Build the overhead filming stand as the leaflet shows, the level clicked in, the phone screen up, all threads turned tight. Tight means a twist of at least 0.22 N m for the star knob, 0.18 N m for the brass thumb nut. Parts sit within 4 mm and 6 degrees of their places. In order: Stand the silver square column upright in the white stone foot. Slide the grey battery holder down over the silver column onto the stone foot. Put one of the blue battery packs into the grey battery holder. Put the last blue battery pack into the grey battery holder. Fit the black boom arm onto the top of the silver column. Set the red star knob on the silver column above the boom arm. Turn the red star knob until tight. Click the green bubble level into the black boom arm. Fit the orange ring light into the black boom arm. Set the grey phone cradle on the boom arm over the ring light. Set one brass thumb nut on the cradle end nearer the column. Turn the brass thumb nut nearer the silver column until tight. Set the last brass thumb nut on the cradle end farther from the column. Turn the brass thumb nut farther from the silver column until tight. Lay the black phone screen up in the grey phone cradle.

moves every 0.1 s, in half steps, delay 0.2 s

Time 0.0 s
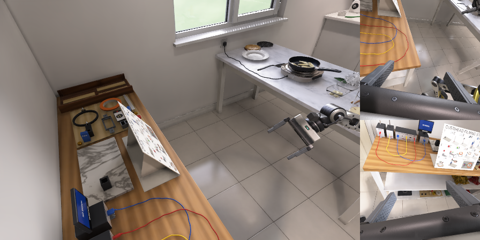C540 R589647384418555484457459580110e700644379 L548649251500559581600492506110e562676168

hold
R500496500 L500496500
R500488500e500488500 L500488500e500488500
R500478500e502474499 L500476500e500478500
R500466500e502464499 L500466500e501466502
R500456500e498460501 L500458500e500456500
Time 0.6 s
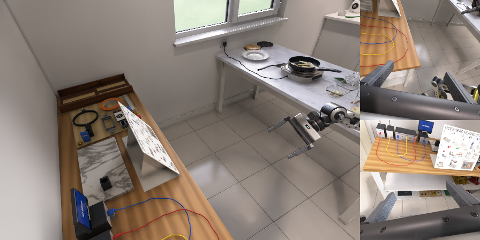C540 R589645384418555484457459580110e700643379 L548647251500559581600492506110e561675168

R500446500e496458502 L500448500e498446496
R500450500e496458502 L500448500e496448497
R500456500e498458501 L500454500e499454498
R500460500e500458500 L500460500e500460500
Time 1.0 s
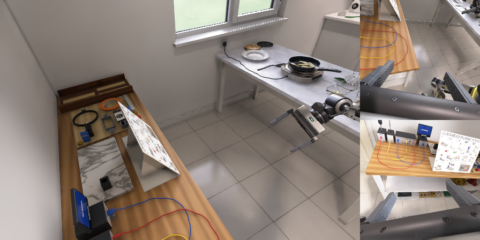C540 R589637383418555484457459580110e699635380 L548639251500559581600492506110e561666168

R500456500e500460500 L500458500e500460500
R500460500e500458500 L500460500e501462502
R500456500e500458500 L500456500e500456500
R500458500e500456500 L500458500e500458500
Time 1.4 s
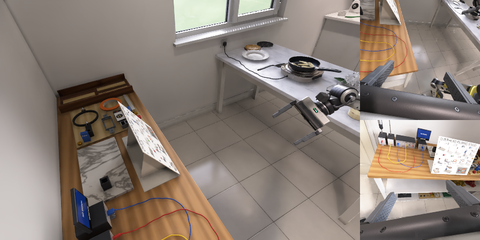C540 R589626384418555484457459580110e699626380 L548628251500559581600492506110e561656167

R500458500e500458500 L500458500e500458500
R500460500e500458500 L500460500e500460500
R500458500e500460500 L500458500e500458500
R500460500e500458500 L500460500e500460500
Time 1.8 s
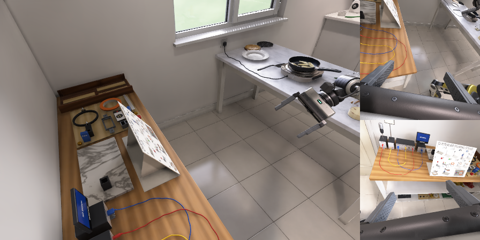C540 R589617384418555484457459580110e699617380 L548619251500559581600492506110e561647167

R500460500e500458500 L500460500e500460500
R500462500e500460500 L500460500e500462500
R500462500e502460499 L500462500e501464502
R500462500e502458499 L500462500e501462502
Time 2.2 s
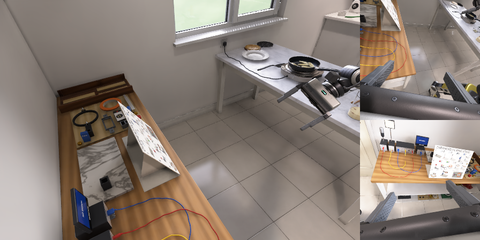C540 R589608384418555484457459580110e699608380 L548611251500559581600492506110e561638167

R500464500e504456498 L500466500e504466503
R500474500e505460497 L500474500e504476503
R500486500e504476498 L500486500e504488503
L500496500
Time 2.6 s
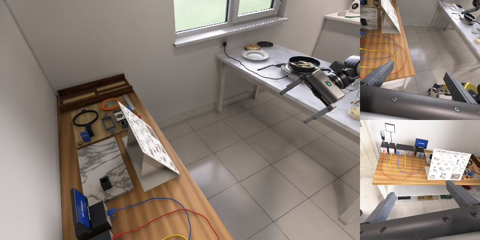C540 R589601384418555484457459580110e699599380 L548603251500559581600492505110e561630168

hold
R500500500
hold
hold
B500500497
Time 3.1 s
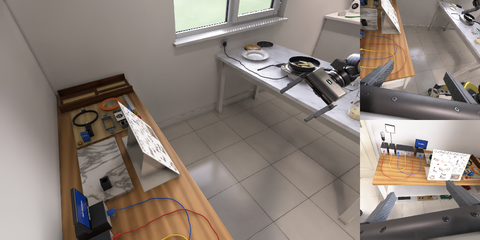C540 R589600384418555484457459580110e700596379 L548602251500559581600492506110e562629168

B500500490
B500500479
B500500467
R503500501 L499498503 B500500456
B500500446
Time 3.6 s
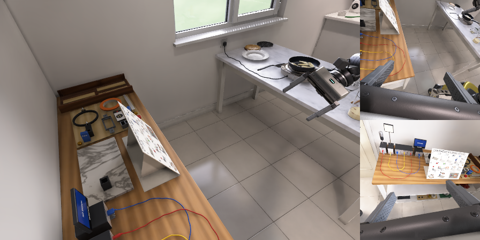C540 R593600385418555486459459582110e704596378 L547602254503559581600492503110e559629171

L501500502 B500500438
R501500502 B500500431
B500500426
B500500423
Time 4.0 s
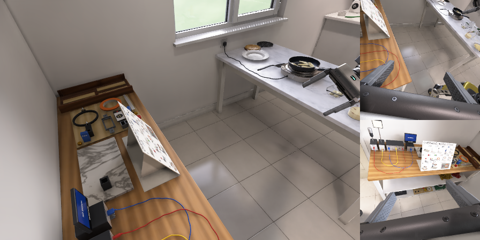C540 R610600391417555497470459586110e721596368 L547602267513559580599492490110e546629185

B500500421
B500500420
B500500421
B500500425
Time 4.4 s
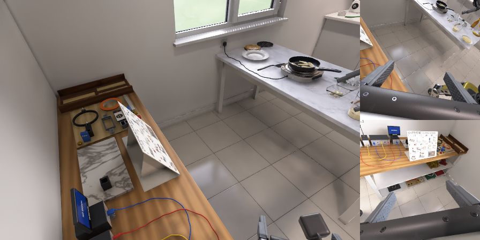C540 R640600396418555515490459591110e744596348 L552602289530559575594492468110e532629210

B500500430
B500500437
B500500445
B500500454
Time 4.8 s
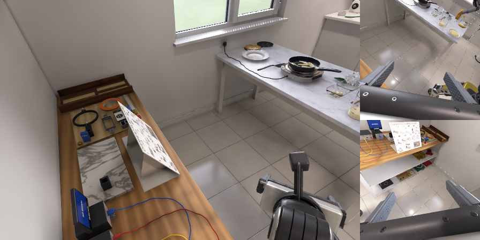C540 R675600394424555535513459590110e761596324 L562602312548559565583492445110e524629237

B500500464
R498500499 B500500475
L498500499 B500500487
R496500501 B501500496
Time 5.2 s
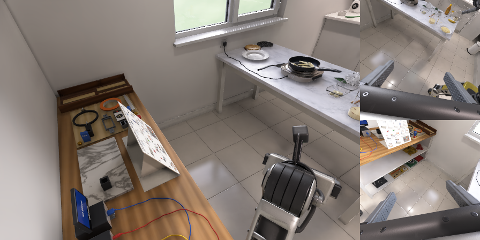C540 R694600389430555546526459588110e769596308 L571602324557559557575492434110e522629255

L498500499 B505500500
B510500501
B516500501
B521500500
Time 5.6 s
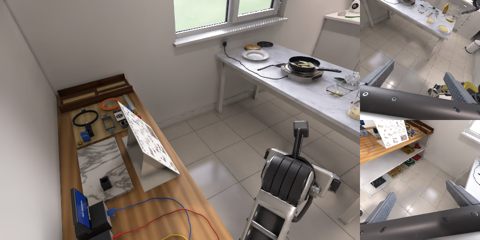C540 R696600388431555547528459587110e770596306 L572602325558559556573492432110e522629258

B526500500
B531500500
B536500501
B541500501
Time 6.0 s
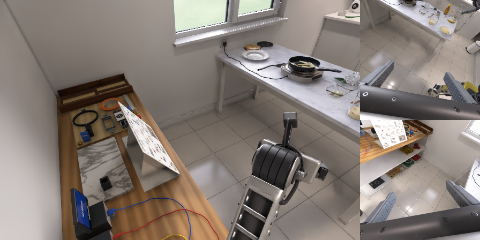C540 R694600395431555547527459587110e768596314 L570602332558559556573492432110e520629266

B546500501
B550500501
B553500501
L500500500 B557500501
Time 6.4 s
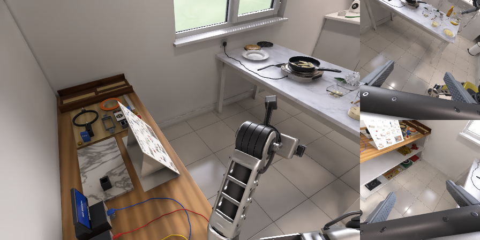C540 R689600413431555547527459587110e763596331 L565602350558559556574492433110e516629283

B561500501
B564500501
R499500502 B566500501
B569500501
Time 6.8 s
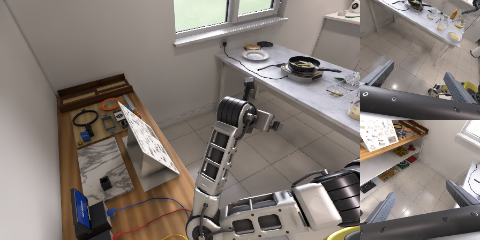C540 R683600437431555547527459587110e757596355 L559602373557559556574492433110e509629306

B571500501
B573500501
B574500502
B576500502
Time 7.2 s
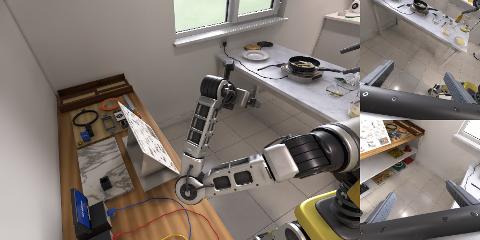C540 R675600465431555547527459587110e750596384 L551602401557559557574492433110e502629333

B576500501
B576500501
B576500501
B575501502
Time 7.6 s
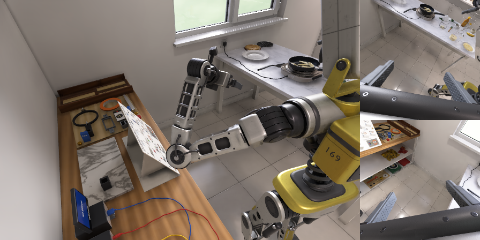C540 R667600492431555546526459588110e741596415 L544602428557559557574492433110e494629364

B574501502
B573500501
B572500501
B570500501
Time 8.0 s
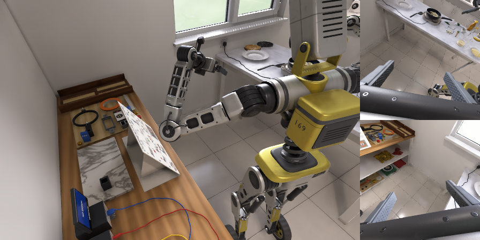C540 R656600528430555546526459588110e732596447 L533602463557559557575492434110e485629394

B567500501
B564500501
B561500502
B558500501
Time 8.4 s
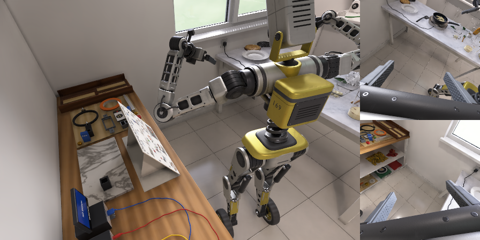C540 R648600557430555546526460588110e724596476 L525602492557559557575492434110e477629423

B554500501
B550500501
B546500501
B541500501
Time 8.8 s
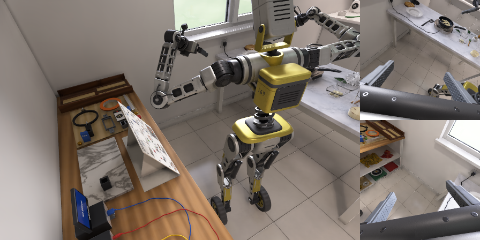C540 R641600581430555546525460588110e717596501 L518602516556559557575492434110e470629447

B536500501
B532500500
B527500500
B522500500
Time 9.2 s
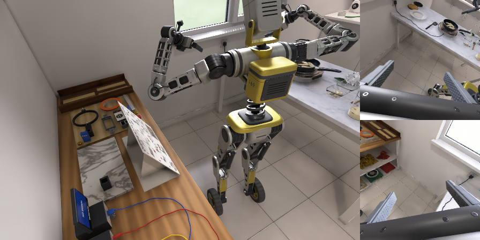C540 R636600597430555545525460588110e712596518 L514602531556559557575492434110e465629463

B516500501
B511500500
hold
B502500502
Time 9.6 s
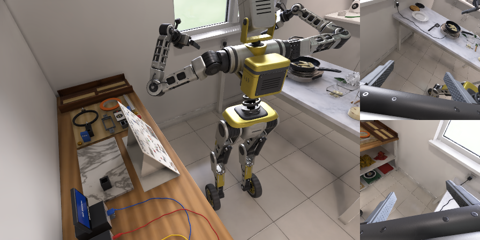C540 R633600608430555545525460588110e709596528 L510602542556559558575492435110e463629473

B502500507
B505500514
B509500521
B512500528
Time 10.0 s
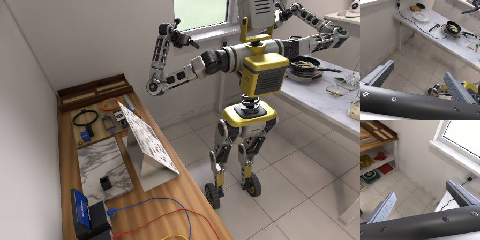C540 R631600610429555545524459588110e708596530 L510602542556559558576492435110e462629473

B514501534
R497500501 L498500499 B516501541
B518501547
B520501553
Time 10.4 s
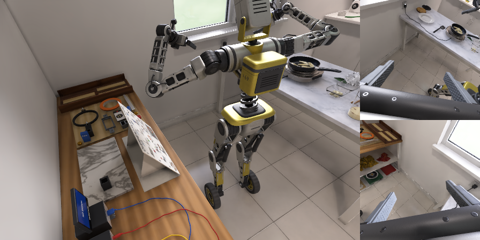C540 R620600617426555539517459590110e702596544 L503602541551559562581492441110e462629468

B522501558
B524501563
B526501568
B528502572
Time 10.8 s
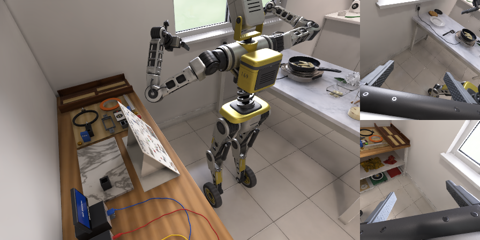C540 R595600628421555527503459591110e688596569 L492602535541559569589492454110e462629457

R497500500 L498500499 B529502576
B530502579
B531503582
B532503584
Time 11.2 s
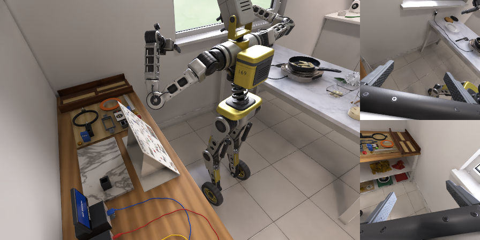C540 R559600637417555510484460590110e663597599 L478602524525559576596492474110e465629441

B532503585
B533502586
B533502586
B533502586
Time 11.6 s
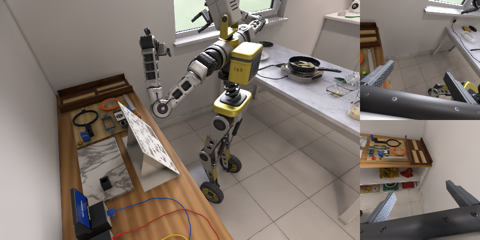C540 R515600638417555489462460583110e625597626 L465602508506559580600492499110e473629425

B533503585
B532503584
B531503582
B530502579
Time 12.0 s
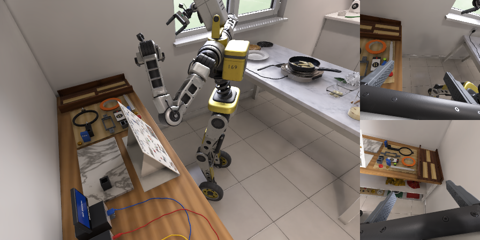C540 R472600627423555469442460571110e581597644 L456602489485559579597492524110e485629411

B529502576
B528502573
B526502569
B524501564
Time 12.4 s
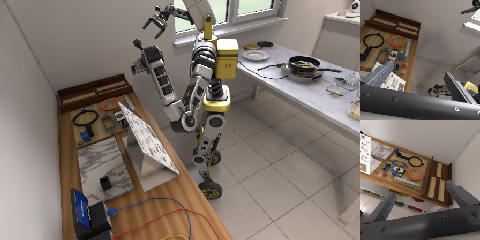C540 R435600608432555451427460555110e538597650 L452602470467559573588492546110e499629400

B522501559
R502500502 B521501553
B519501547
B516500542
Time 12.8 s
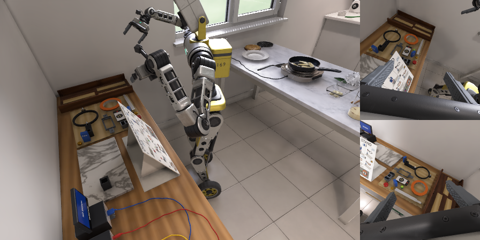C540 R410600586443555439418460540110e502597647 L453602454453559566578492562110e512629395

L500500502 B513500536
B511500529
R501500502 B509501522
B506500515
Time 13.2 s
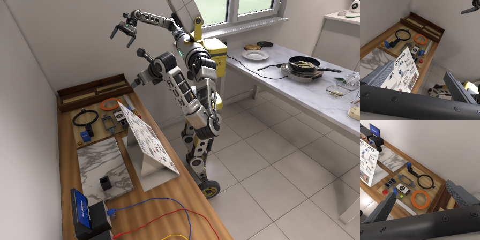C540 R395600569451555432413460530110e479597641 L455602443445559559569492572110e521629392

R501500503 B503500508
R503498503 L501500503
hold
hold
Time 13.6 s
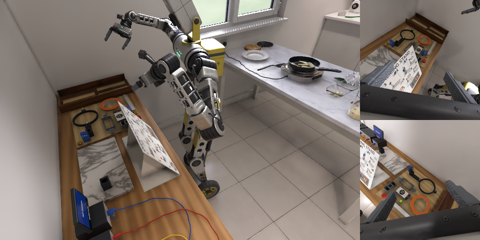C540 R390600562455555430412459525110e470596638 L456602439443559556566492575110e525629392

hold
hold
E491504
E467514
E434528
